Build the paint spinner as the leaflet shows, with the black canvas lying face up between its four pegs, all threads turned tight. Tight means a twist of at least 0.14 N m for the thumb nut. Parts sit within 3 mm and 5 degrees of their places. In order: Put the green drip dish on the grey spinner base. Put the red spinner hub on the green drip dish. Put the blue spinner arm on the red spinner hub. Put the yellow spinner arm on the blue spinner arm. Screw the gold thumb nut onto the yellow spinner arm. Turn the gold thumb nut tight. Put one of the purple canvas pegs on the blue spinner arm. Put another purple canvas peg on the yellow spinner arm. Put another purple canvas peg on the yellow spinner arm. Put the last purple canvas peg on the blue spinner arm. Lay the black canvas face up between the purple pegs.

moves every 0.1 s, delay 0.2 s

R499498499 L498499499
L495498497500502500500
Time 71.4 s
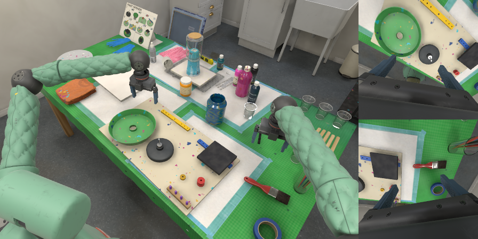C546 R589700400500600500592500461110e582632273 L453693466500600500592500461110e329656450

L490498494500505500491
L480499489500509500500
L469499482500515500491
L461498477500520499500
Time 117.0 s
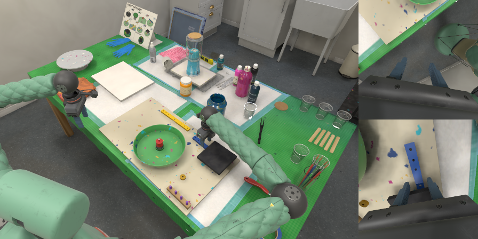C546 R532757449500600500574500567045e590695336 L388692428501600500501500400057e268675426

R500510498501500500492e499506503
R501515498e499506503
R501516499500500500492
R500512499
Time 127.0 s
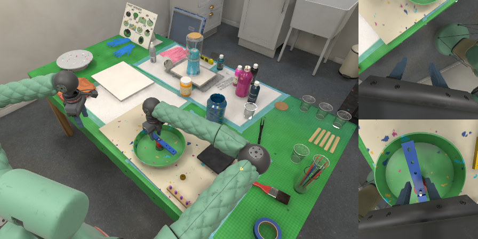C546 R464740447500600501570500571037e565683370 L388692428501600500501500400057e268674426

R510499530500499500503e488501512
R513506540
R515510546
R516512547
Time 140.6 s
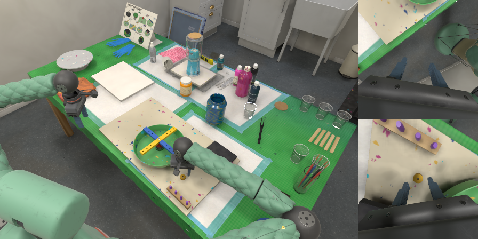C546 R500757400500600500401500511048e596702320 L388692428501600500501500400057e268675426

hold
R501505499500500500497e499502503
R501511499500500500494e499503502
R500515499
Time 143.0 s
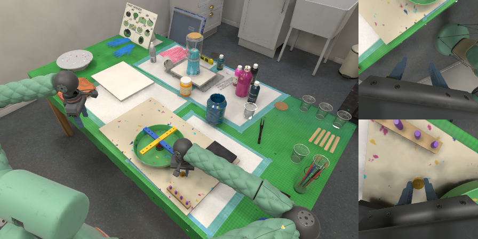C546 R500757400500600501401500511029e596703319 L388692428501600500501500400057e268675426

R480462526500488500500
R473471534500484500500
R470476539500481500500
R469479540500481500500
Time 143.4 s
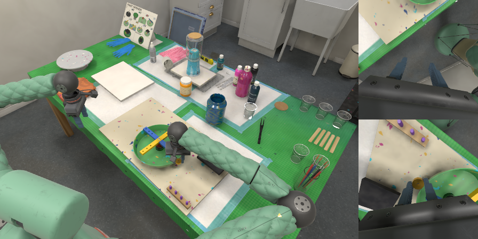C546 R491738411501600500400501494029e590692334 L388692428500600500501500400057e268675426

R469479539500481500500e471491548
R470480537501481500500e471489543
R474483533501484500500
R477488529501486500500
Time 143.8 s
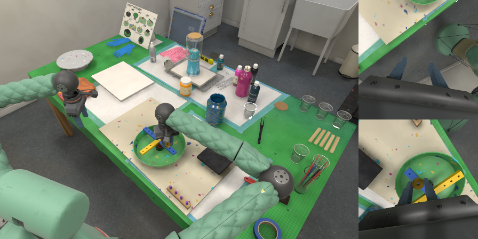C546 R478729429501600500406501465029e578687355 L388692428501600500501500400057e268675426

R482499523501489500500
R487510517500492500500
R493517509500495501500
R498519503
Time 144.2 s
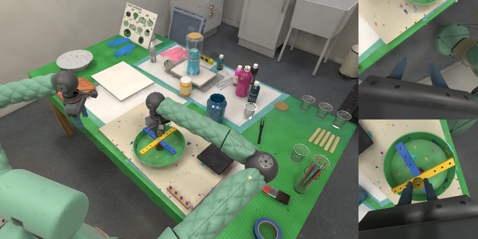C546 R470728439501600500413501450029e571686364 L388692428501600500501500400057e268675426

R501514499e499508502
R500509498
hold
hold
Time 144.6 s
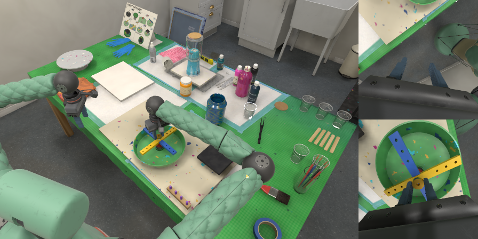C546 R469736441500600500415500448029e570691366 L388692428501600500501500400057e268675426

hold
R501499499
hold
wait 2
R501498498
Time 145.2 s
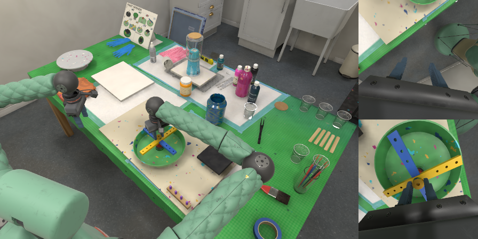C546 R469736441500600500415500448029e570691366 L388692428501600500501500400057e268675426

hold
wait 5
R500500499
R500502500
R500503500
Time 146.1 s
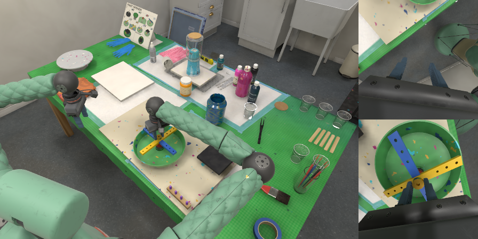C546 R469736441500600500415500448029e570691366 L388692428501600500501500400057e268675426

R500503500
R500503499
R500503499
R500502499
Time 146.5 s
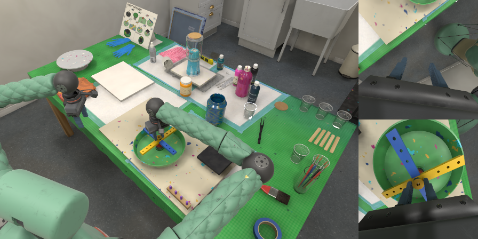C546 R469738442500600500415500448029e570692367 L388692428501600500501500400057e268675426

hold
R501498499
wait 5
R501499499500523500500
R501499499500546500500
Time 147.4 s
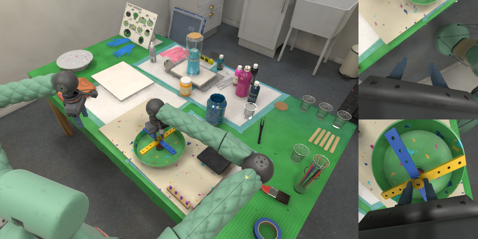C546 R469739442500600500415500448029e570693367 L388692428501600500501500400057e268675426

R501499499501553500500e499496501
R501499499501553500500
R501499499500554500500
R501499498500556500500e497495502
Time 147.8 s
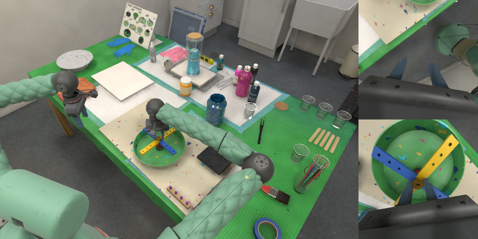C546 R469739442500600501400500509029e570691366 L388692428501600500501500400057e268674426

R501499498500555500500
R501499498500555500500
R501499498501555500500e499496501
R500499498501555500500
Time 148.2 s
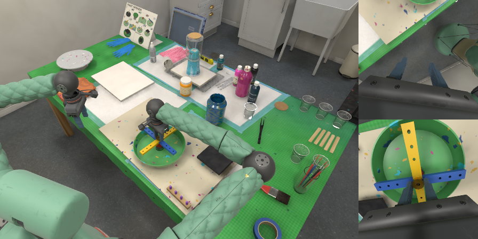C546 R469739442500600500440500580029e570689366 L388692428501600500501500400057e268675426

R500499498500555500500e498496502
R500499498500555501500
R500499498500554500500e499497501
R500499498500554500500
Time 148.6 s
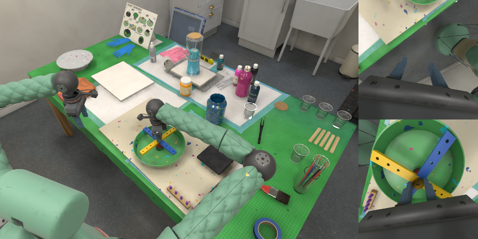C546 R469739441501600500519500598029e570686365 L388692428501600500501500400057e268675426

R500499499501553500500e497494502
R500499499501554500500
R500498499501555500500e497494502
R500498499501556500500
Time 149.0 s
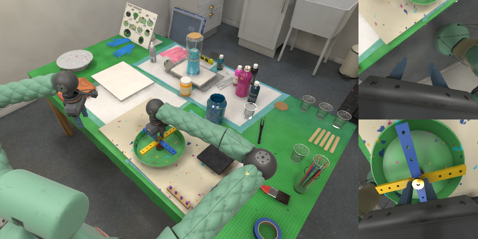C546 R469739441501600500579500561029e569683365 L388692428501600500501500400057e268675426

R500498499501555500500e497495502
R500498499501553500500
R500498499501555500500e497493502
R500498499501554500500
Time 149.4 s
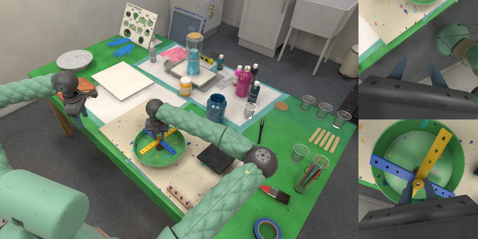C546 R469739441501600500599499484029e569680365 L388692428501600500501500400057e268675426

R500498499501555500500e497494502
R500498500501555501500e497492501
R500498500501554501500
R501499500501551500510e496493502
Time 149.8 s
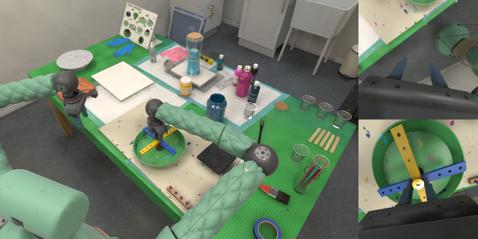C546 R468739441501600500545500410029e568674365 L388692428501600500501500400057e268675426

R501499499501536500508
R501499499501518500500
R501498499500507501500
hold
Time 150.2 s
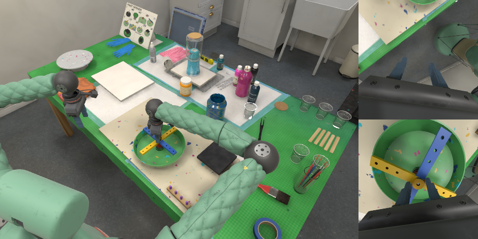C546 R468739441501600500487500401037e567671364 L388692428501600500501500400057e268675426

hold
hold
hold
hold
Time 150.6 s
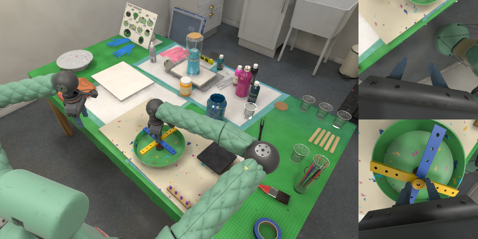C546 R469739441500600500480500402037e568672364 L388692428501600500501500400057e268675426

R501499499500478499500
R501499499500456499500e500511504
R500499498500449500500
R500498498500449500500e501512503
R501499498500449500500
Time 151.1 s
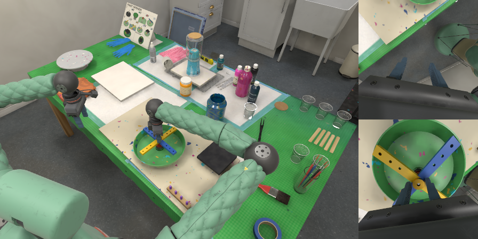C546 R469739441501600500532500405037e568674364 L388692428501600500501500400057e268675426

R501498499500448500500e499510504
R500499499499448500500
R500499499499448500500
R500499499500449500500e499511504
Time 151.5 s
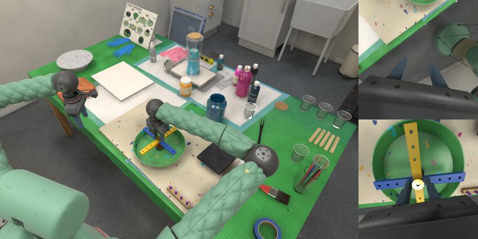C546 R469739441500600500585500447037e569677364 L388692428501600500501500400057e268675426

R501499499500448500500
R500499498500449500500
R500499498500449500500e498508504
R501498499500449499500
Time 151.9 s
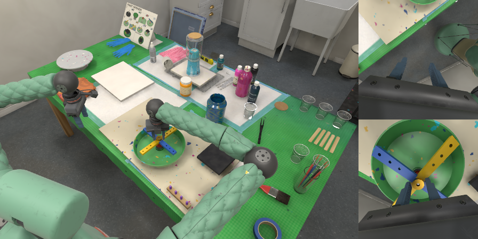C546 R469739441500600500597500523037e569681365 L388692428501600500501500400057e268675426

R501498499500448499500
R500499499500448500500e499512504
R500499499500449500500
R500499499500449500500e499509503
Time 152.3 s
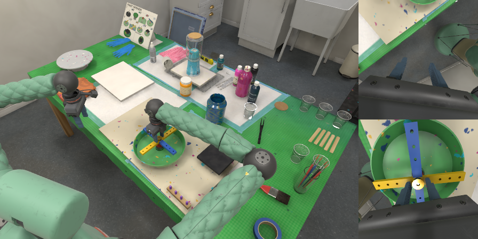C546 R469739441501600500553499585037e569684366 L388692428501600500501500400057e268675426

R500499498500449500500
R501498499500448500500e498507503
R501498499500449499500
R500499499500448499500
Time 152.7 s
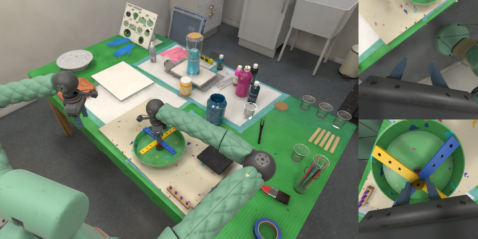C546 R469739441500600500470500595037e570688366 L388692428501600500501500400057e268675426

R500499499500448500500e499509503
R501499499500448500500
R501498498500448500500
R500499498499448500500e498506503
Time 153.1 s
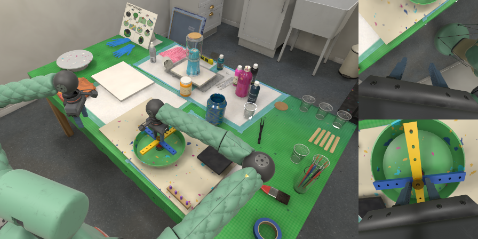C546 R469739442500600501411500546037e570690366 L388692428501600500501500400057e268674426

R500499499500449500500
R500498499500448500500
R500499498500451500478e498507503
R500499499500467500500
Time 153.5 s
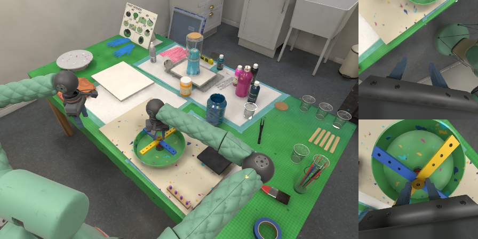C546 R469739441500600500402500478037e570692366 L388692428501600500501500400057e268675426

R501498499500483500500
hold
hold
R500498499500500500500
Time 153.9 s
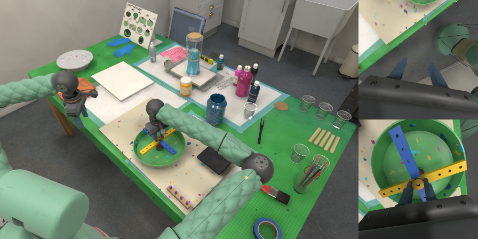C546 R469739441500600500420500439027e570693367 L388692428501600500501500400057e268675426

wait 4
R501498499500522500500
R501498499501544500500e498499502
R501498499501551500500
R500498499500551500500e497497503
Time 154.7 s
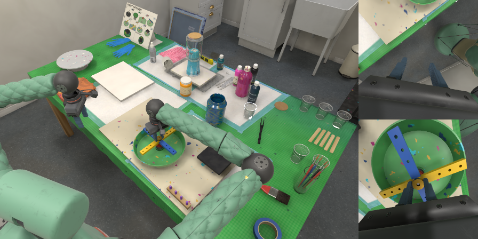C546 R469739441500600500409500459027e570693367 L388692428501600500501500400057e268675426

R500498499501552500500
R500498499501552500500e499496501
R500498499501552500500
R500498499501551500500e499496501
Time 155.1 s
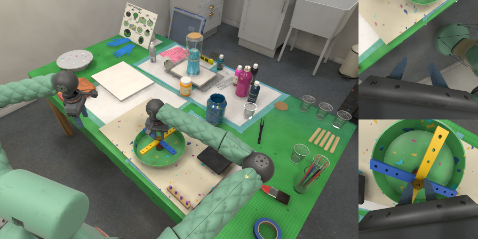C546 R469739441500600500403500525027e570691366 L388692428501600500501500400057e268675426

R500498499500552500500
R500498499500551500500e498497502
R500498499501552501500
R500498499501552500500e499497501
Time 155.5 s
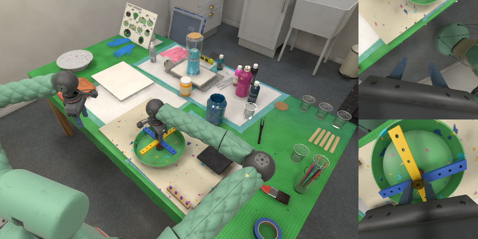C546 R469739441501600500458500591027e570688366 L388692428501600500501500400057e268675426

R500498499501552500500
R500498499501552500500e498494501
R500498499501552501500
R500498499501551500500
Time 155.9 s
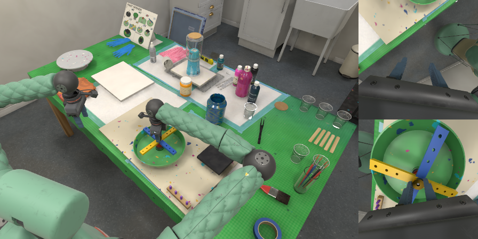C546 R469739441501600500525500597027e569686366 L388692428501600500501500400057e268675426

R500498499501552500500e499496501
R500498499501552500500
R500498499501552500500e498494501
R500498499501552500500
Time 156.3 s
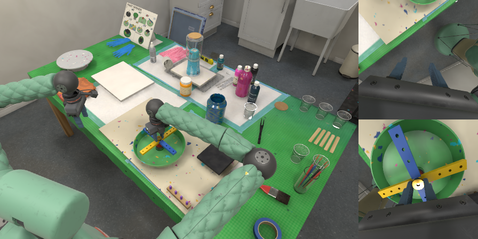C546 R469739441500600499591500542027e569682366 L388692428501600500501500400057e268675426

R500498499501552500500
R501498499501550500500e498494501
R501498499501551500500
R501498499501552500500e496492502
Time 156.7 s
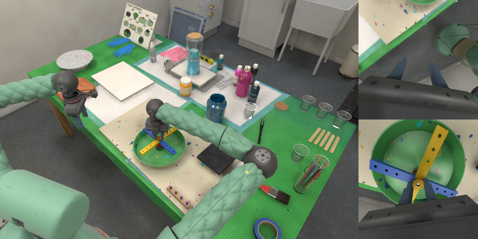C546 R469739441500600500597500475027e569680365 L388692428501600500501500400057e268675426

R501498499501552500500
R501498499501551500500
R501498499501551500500e496493502
R501498499501549500510
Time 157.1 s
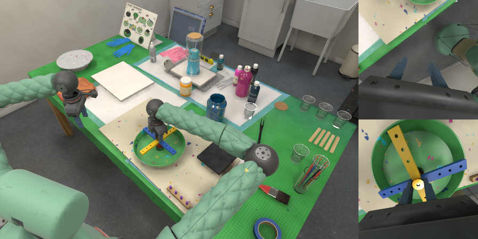C546 R469740441500600500551500414027e569676364 L388692428501600500501500400057e268675426

R501498499501535500500
R501498499501517499500
R501498499500507499500
R500499499500502500500
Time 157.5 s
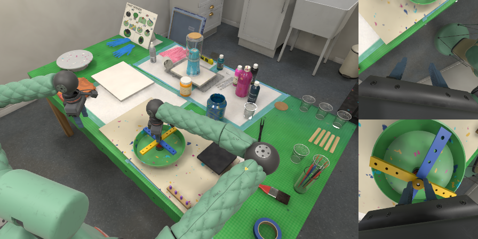C546 R469740441500600500486500401032e568673364 L388692428501600500501500400057e268675426

R500499499
hold
hold
hold
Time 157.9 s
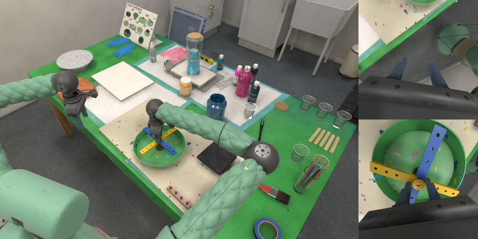C546 R469740441500600500480500402037e568672364 L388692428501600500501500400057e268675426

R500498498500478500500e499505503
R500498498500456500500
R501499499500448500500
R501500499500449500500e500512504
R500499499500449500500
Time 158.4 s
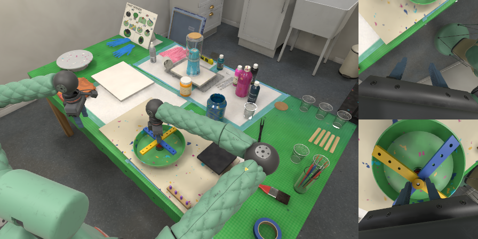C546 R469739441500600500532500405037e569675364 L388692428501600500501500400057e268675426

R500498499500448500500
R500499499500448499500e499510504
R500499499500448499500
R500498498499448500500
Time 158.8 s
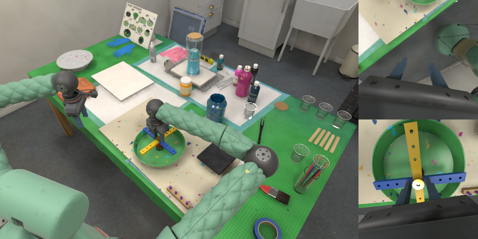C546 R469740441500600501589500455037e569679365 L388692428501600500501500400057e268675426

R501499498499448500500e499511504
R501499499500449500500
R500498499500448500500e498508504
R500499499500448500500
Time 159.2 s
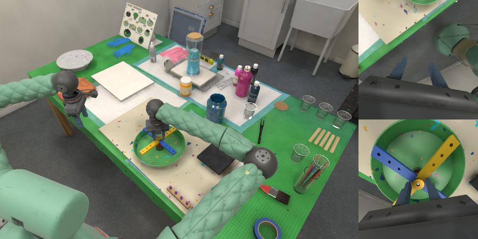C546 R469739441500600500595500531037e569682365 L388692428501600500501500400057e268674426

R500499499500448500500
R501499499500448499500e498508504
R501498499500449499500
R500498498500449500500
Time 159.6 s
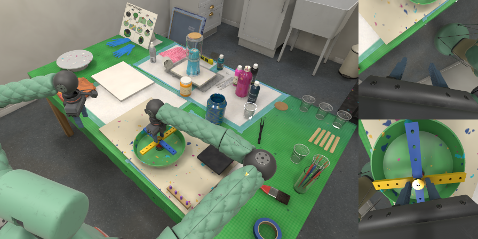C546 R469740441500600500553500585037e570685366 L388692428501600500501500400057e268675426

R500499498500449500500e500509502
R501499499500449500500
R500499499500449500500
R500499499500449500500e497507504
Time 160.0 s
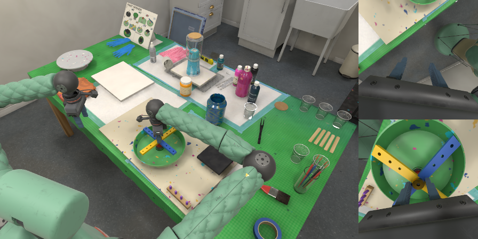C546 R469739441500600500477500597037e570687366 L388692428501600500501500400057e268675426

R500498499500450500500
R501498499500449500500
R501499499500448499500e499508503
R501499498500449499500
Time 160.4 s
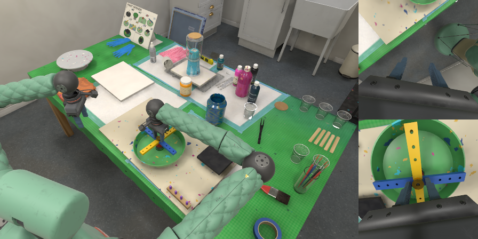C546 R469739441500600500410500544037e570691366 L388692428501600500501500400057e268675426

R500499498500448500500e499506502
R500499499500448500500
R500498499500452500478
R500499499500467500500
